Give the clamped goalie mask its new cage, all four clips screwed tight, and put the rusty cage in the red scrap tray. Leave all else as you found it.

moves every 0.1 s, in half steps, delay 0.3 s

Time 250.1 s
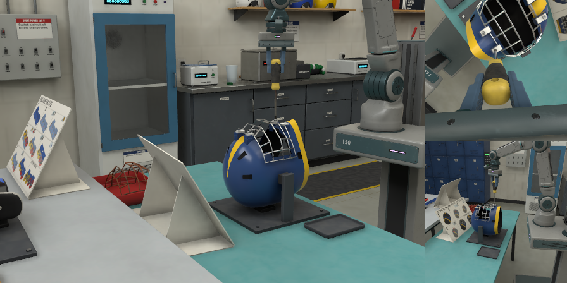C512 R550528653500600500401500517031e634447675

R501512502500618500500
R503512500500618500500
R502512499500618500500
R502512499499618498500
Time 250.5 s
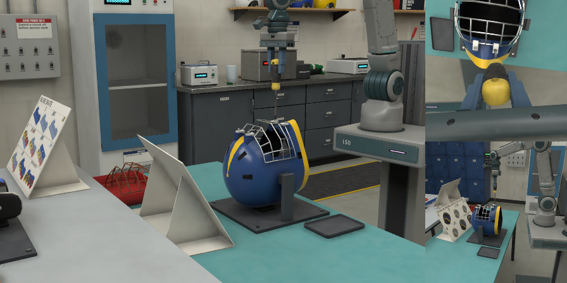C512 R551528654499600500458500591031e634447675

R500512497499618498500e500502487
R500512497499618498500
R500512497502618499500
R500512497500618500500
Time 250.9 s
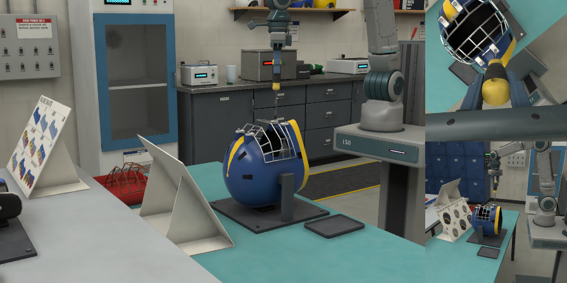C512 R551528654499600500531500595031e635447674

R499512498500618500500
R499512498500618500500
R499512498500618500500
R499512498500618500500
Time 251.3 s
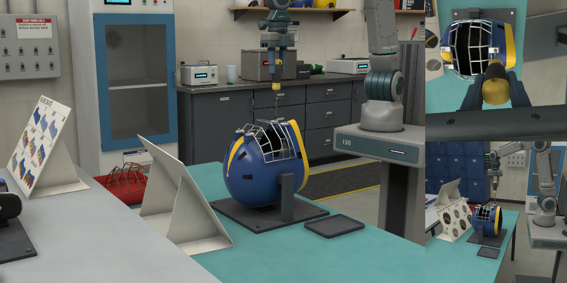C512 R551528653500600500592500539031e635448672

R499512498500618500500
R497512497500618500500
R499512498500610500500
R497504500500570500500
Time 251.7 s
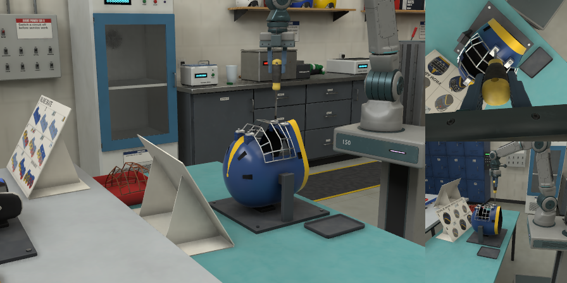C512 R551528653500600500584500446031e635448671

R500496500500520500500
R500494500500460500500
R501494502500412500500
R501496502500388500500
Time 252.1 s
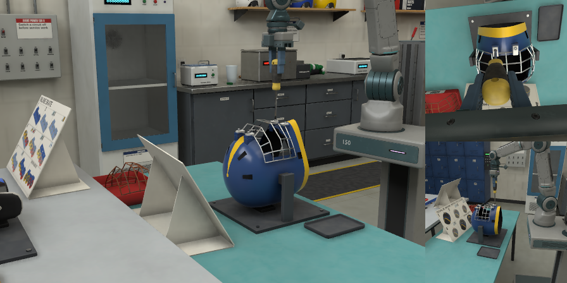C512 R551528653500600500548500412031e635448671

R500498500500384500500
R501500502500384500500
R501500502500384500500
R501500502500384500500
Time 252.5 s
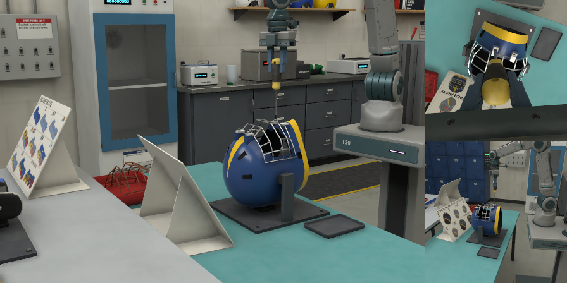C512 R551527653500600500594500467031e635448672

R501500502500384500500
R500500503500384500500
R500498503500384500500
R498498501500382500500
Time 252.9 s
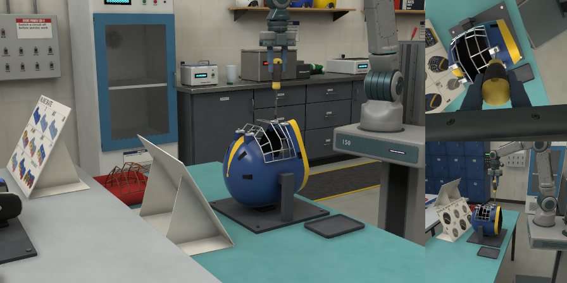C512 R551527653500600500592500540031e635447673

R498500501502382499500
R498500501503384500500
R498500501501384502500
R498500501500384500500
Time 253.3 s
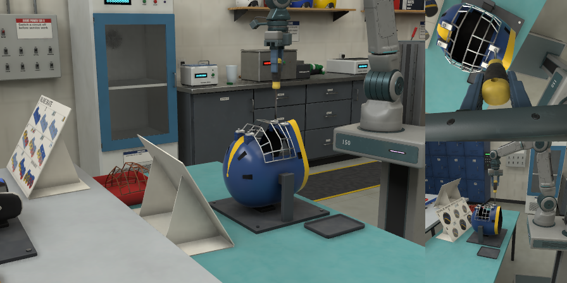C512 R551527654500600500529500596031e635447674

R498500501500384500500
R497500497500384500500
R499498498500384500500
R499498498502384499500
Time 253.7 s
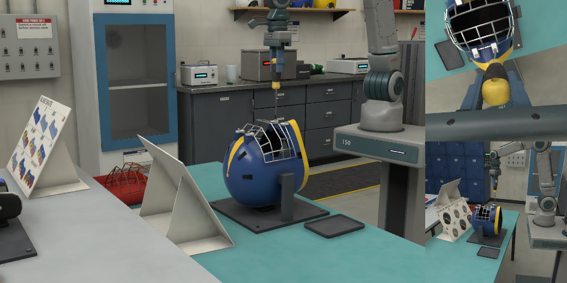C512 R551527654500600500447500585031e635447675

R497500500501384502500
R499500498500382500500
R502500499500390500500
R500500497500430500500
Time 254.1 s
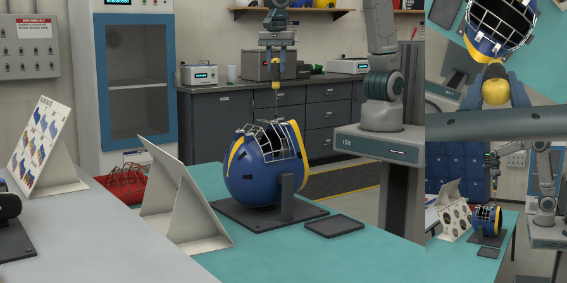C512 R550527653500600500400500506031e634447675

R500500500
hold
R500498500500500500500
hold
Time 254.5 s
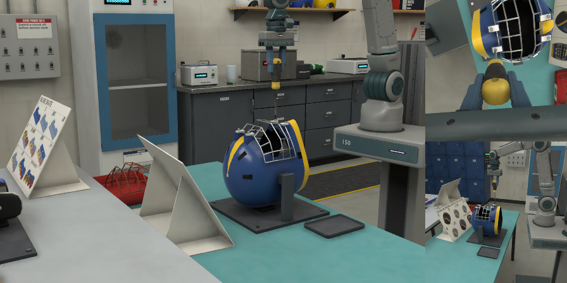C512 R550527653500600500411500455031e634447675

hold
R500502500
R500508500
R500514500500508500500
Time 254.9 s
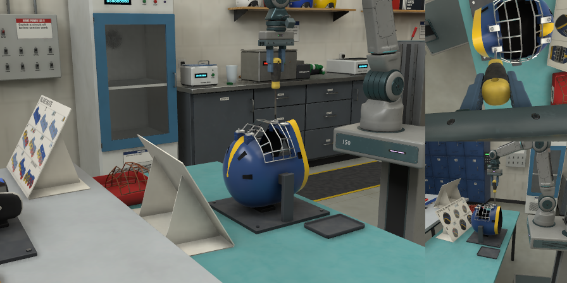C512 R550527653500600500411500455031e634447675

R500510500500546500500
R501510502500590500500
R500510503500614500500
R500510503499614498500
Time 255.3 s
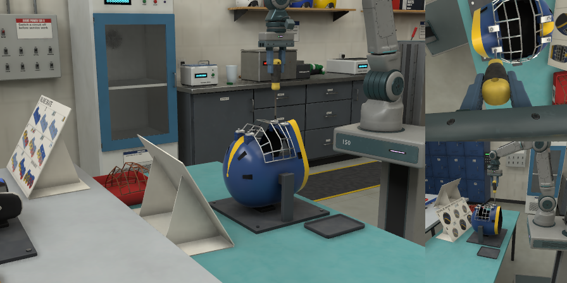C512 R550528653500600500406500467031e634447675

R500510503499588498500
R500510500500560500500
R499500498500486500500
hold
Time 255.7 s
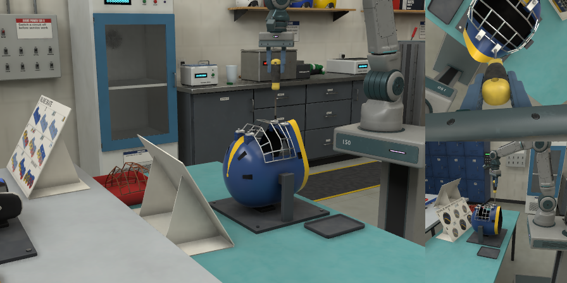C512 R550528654500600499409500542031e634447675

hold
hold
hold
hold
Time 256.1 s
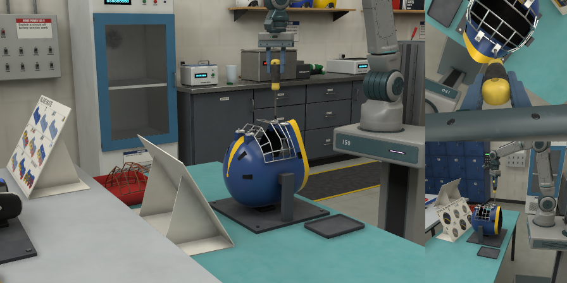C512 R550528653500600500405500532031e634448675

R500496500500502500500
R500488500
R496480498498494501500
R476478486500460500500
R454482470501422502500
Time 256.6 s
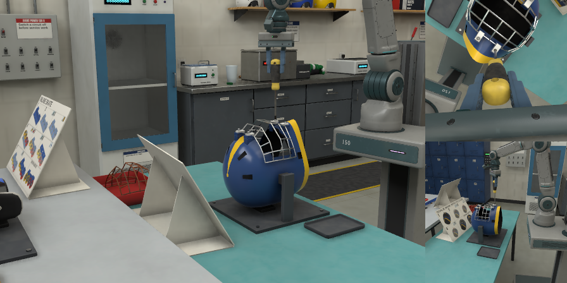C512 R550527653500600500405500533031e634447675

R440490459503400500500
R434496458500394500500
R436498460500394500500
R437500462500396500500
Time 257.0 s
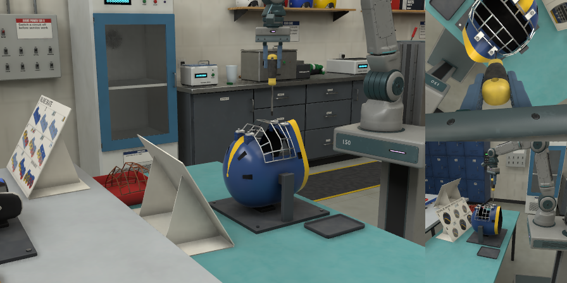C512 R544523649500600500400500495031e627450670

R440504462500396500500
R441512463498396501500
R445526465498396501500
R452534470498402501500
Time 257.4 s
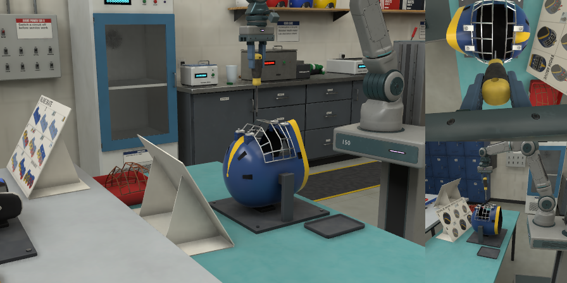C512 R529523640501600500440500420031e613456665

R472526482500438500500
R491510495501476502500
hold
hold
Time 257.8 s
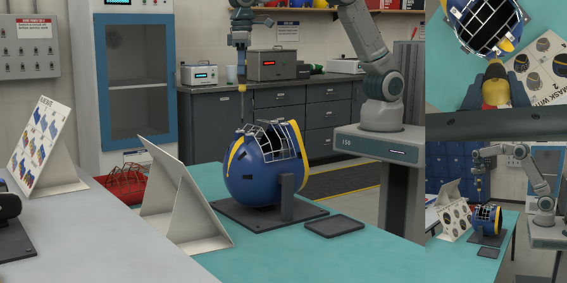C512 R519529634501600500500500400031e602462663

R501502502
R501506504
R501506504
R501508502
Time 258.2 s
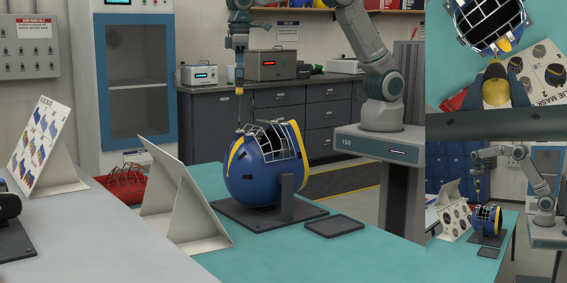C512 R519530634500600500502500400031e602462663

R500512500
R500512500500508500500
R500508500500544500500
R498506501500584500500
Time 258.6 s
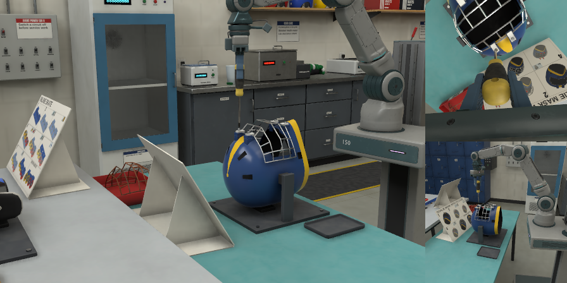C512 R519531634500600500502500400031e602462663

R498506501500602497500
R498506501500606497500
R500506500500608500500e508504475
R501506502500608500500
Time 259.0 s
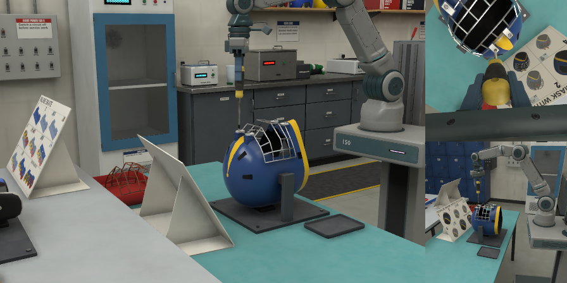C512 R519532634500600499463499407031e603462661

R500506500502608499500
R498504501500600497500
R500504503499564498500
R501504502500526500500
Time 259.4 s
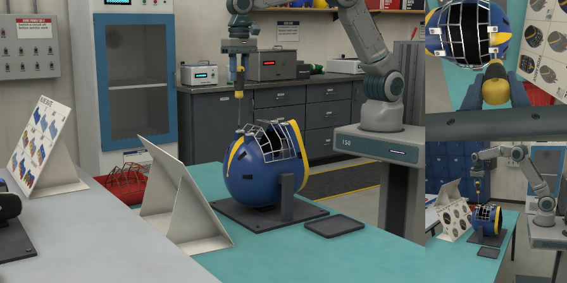C512 R519532634499600499408499461031e604462657

hold
hold
R500504500502546499500
R501504502502594499500
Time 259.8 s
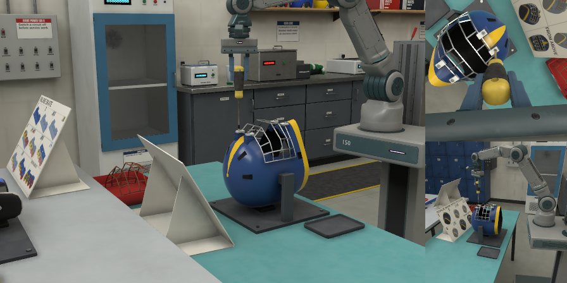C512 R519532635499600499400499498031e605463656

R501504502502616499500
R501506502500618500500e506506469
R501506502499618498500
R501506502502618499500
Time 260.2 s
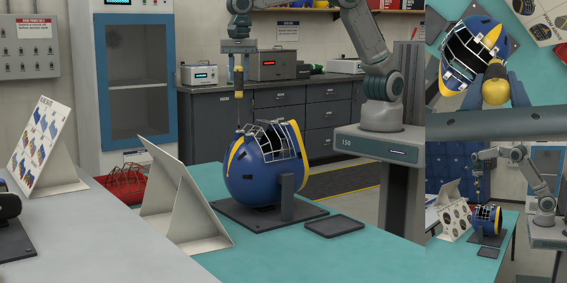C512 R519532635499600500409499541031e605463653

R501506502502618499500
R501506502502618499500
R503506500502618499500
R503506500502618499500e505516465
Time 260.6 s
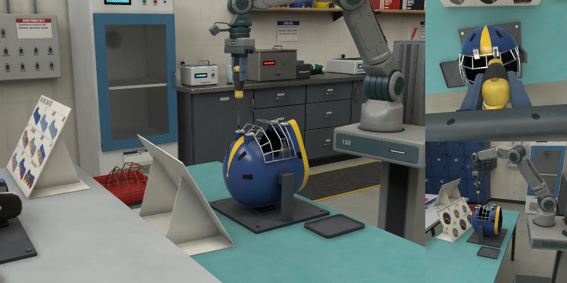C512 R519532635499600500471500596031e607464648

R503506500502618499500
R503508500502618499500
R502508499500618497500
R502508499500618497500
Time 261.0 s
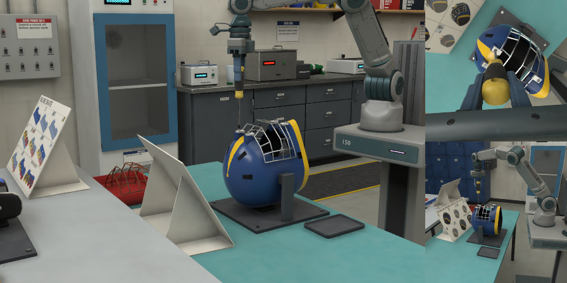C512 R519532635499600499554501584031e608467642

R503508497502616496500e499524462
R503508497503616497500
R502508496503618497500
R502508499502618496500
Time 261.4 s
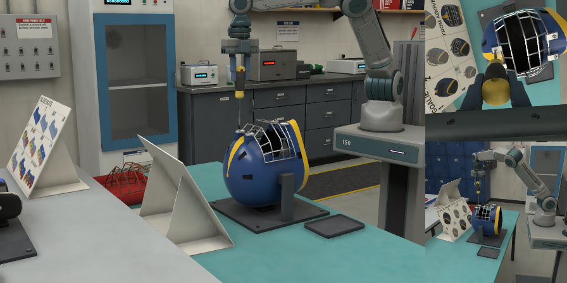C512 R519532635499600499600501504031e608470636

R502508499502618496500
R502508499502610496500e492532468
R502500499502570496500
R502492499502520496500
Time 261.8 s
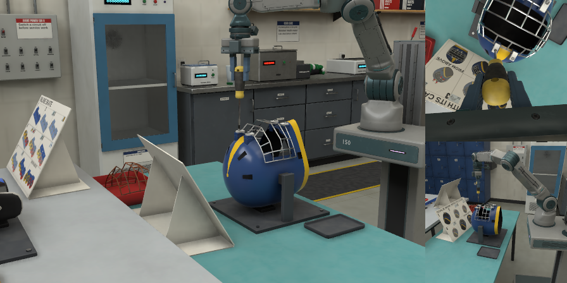C512 R519532634499600499576500435031e608475630

R503490500500458497500
R505492503499410498500
R503498503500388500500
R501498502500384500500e505478525
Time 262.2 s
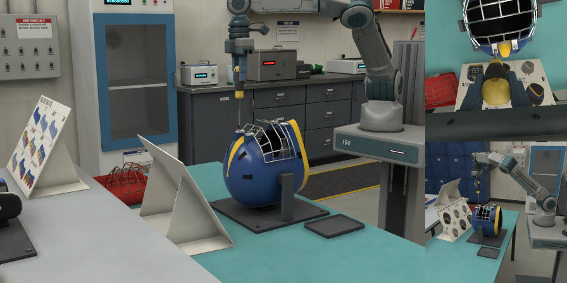C512 R519531634501600500555500416031e607476629

R500498500498384501500
R500498503498384501500
R500498503500384500500
R500498503500384500500
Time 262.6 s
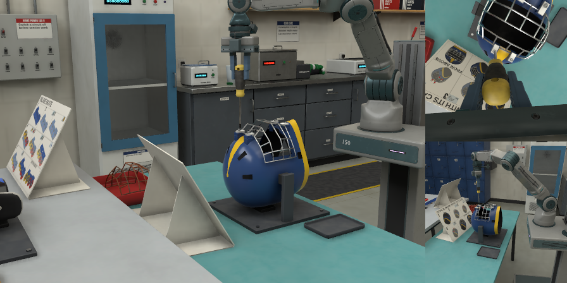C512 R520531634500600500599500484031e608471634

R498500501500384500500e499486524
R498498501500384500500
R498498501500384500500
R498498501498384501500
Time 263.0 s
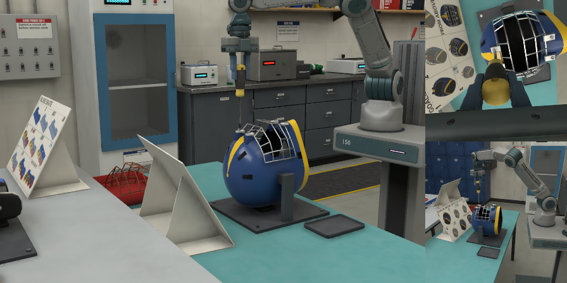C512 R519531635500600501583500556031e608467641

R498500501500384500500
R497498500500384500500
R496498498500384500500e495496519
R497498500500384500500
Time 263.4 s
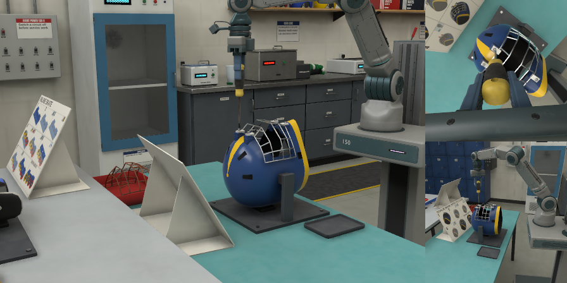C512 R519531635500600500502500600031e607465647

R499500498500384500500
R499500498500384500500
R499500498500384500500
R502498499500384500500
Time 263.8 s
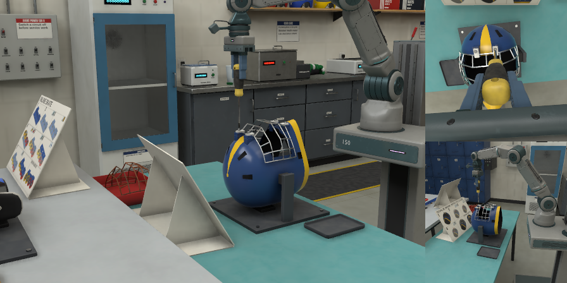C512 R519531635500600500433500574031e605464651

R502498499500384500500
R502498499500392500500
R499500498498430501500
hold
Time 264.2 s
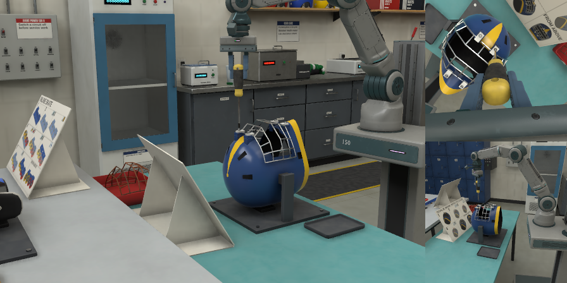C512 R519531634500600500400500498031e604462656

R500500500500496500500
hold
hold
R501500502
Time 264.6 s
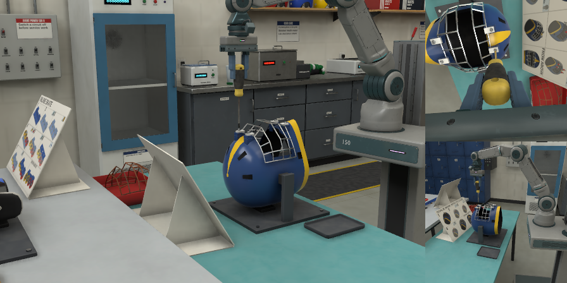C512 R518531634500600499409500458031e604462658

R501502502
R500510500
R500514500500508500500
R501512502500546500500e504502483
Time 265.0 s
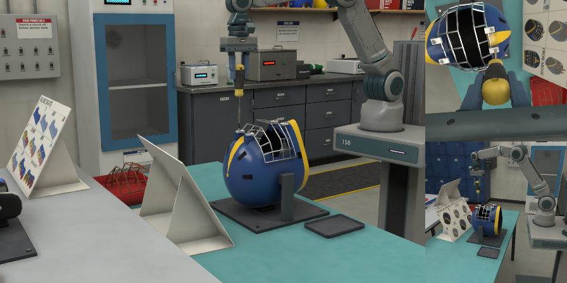C512 R519531634500600499409500458031e604462658

R501506502500588500500
R501506502502612499500
R500506500500616497500
R501506502499616498500
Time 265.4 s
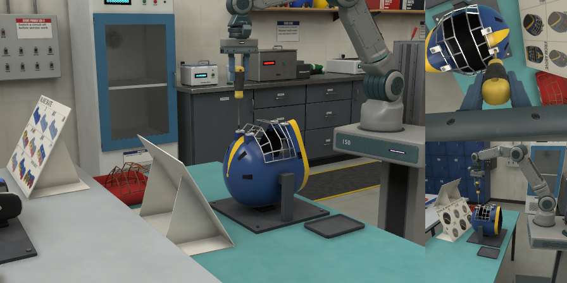C512 R519532635499600499401499489031e605462656

R503508500500618500500
R504508499502618499500
R502508499500616497500e504512468
R502508499500616497500e503514466
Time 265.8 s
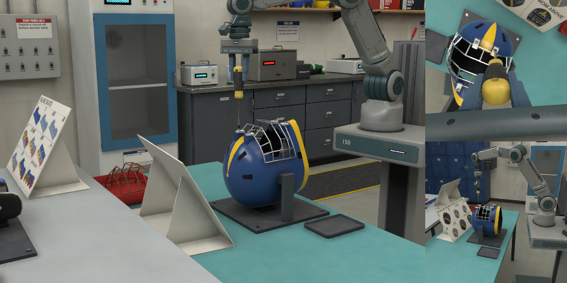C512 R519532635499600500426499567031e606463652

R503508497500618497500e503514469
R503508497499618498500e503514472
R503508497499618498500
R502508496500616497500
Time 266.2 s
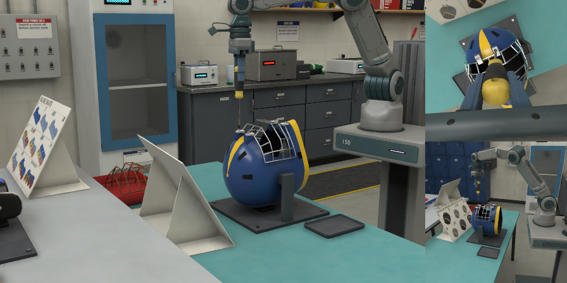C512 R519532635499600501502499600031e607465646

R502508496500616497500
R500510497499616498500
R500510497499618498500e497522466
R499510496500618497500e498526463
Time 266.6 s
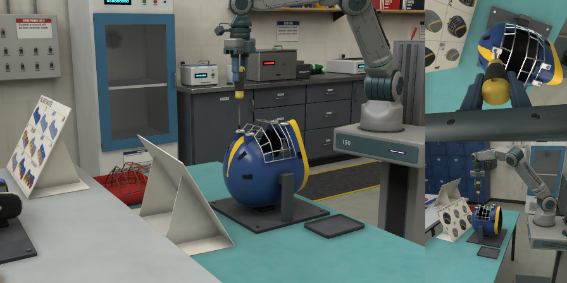C512 R519532634499600501576500565031e608468640

R499510496500616497500e497526466
R500510497499616498500e497526469
R500510497499618498500
R499510496500618497500
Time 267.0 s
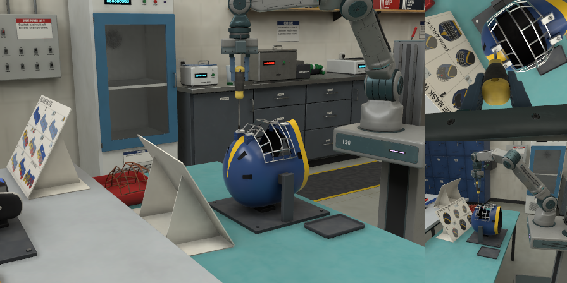C512 R519532634500600500597500475031e607472634

R499510496500608497500
R500502497500568497500
R502494499499520498500
R502492499499458498500
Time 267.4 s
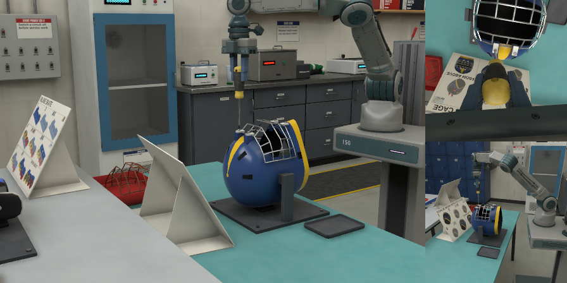C512 R519532634500600500556500417031e607477628

R503492500499410498500
R501496502500388500500e502478522
R500498500498384501500
R503500500498384501500
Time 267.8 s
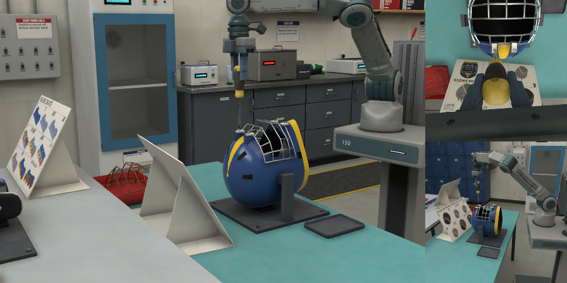C512 R519531634501600500573499431031e607475630

R503500503498384501500
R501498502500384500500
R501498502500384500500e499486524
R500498500500384500500
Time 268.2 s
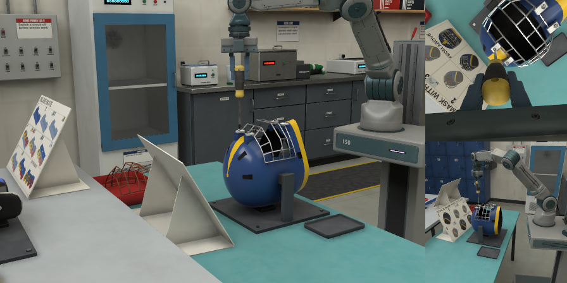C512 R519531634500600500598500520031e608470636

R500498503500384500500
R500498503500384500500
R500500503498384501500
R498500501498384501500
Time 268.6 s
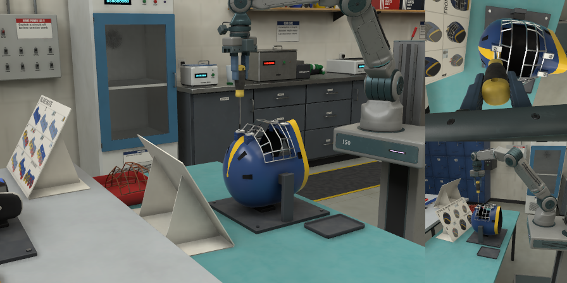C512 R519531634500600501558499581031e607467642

R498498501500384500500
R498498501501384502500e497494518
R498498501501384502500
R500500500500384500500
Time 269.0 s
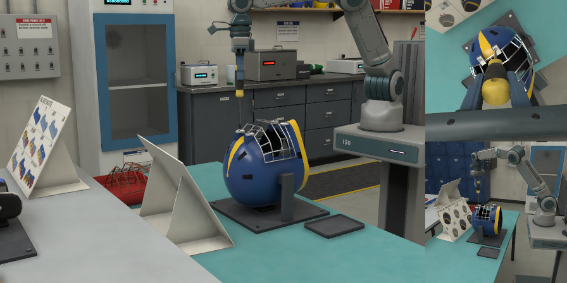C512 R519531635500600500477500597031e606464648

R497498500500384500500
R497498500500384500500
R499498498500384500500
R500500500500384500500
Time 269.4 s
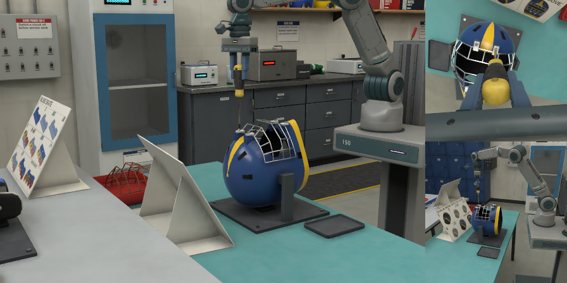C512 R519531635500600500407500536031e605463653

R500500500501392502500
R500500500501432502500
R500498497500474500500
hold
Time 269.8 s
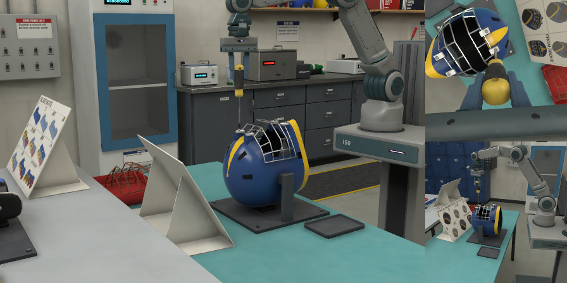C512 R519531634500600500409500459031e604462657

R500500500
hold
R500500500
R499502498
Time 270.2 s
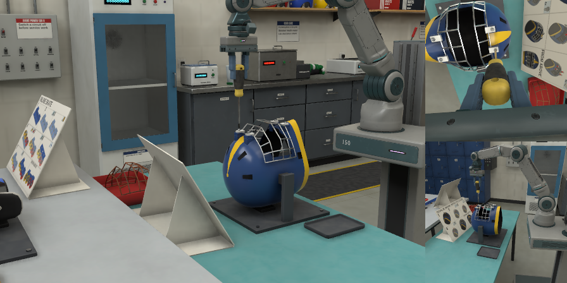C512 R519531634500600500411500455031e604462658

R499510498
R500514500500506500500
R500510500500546500500e503502485
R500508500500590500500e506504476
R500508500500614500500e506506476
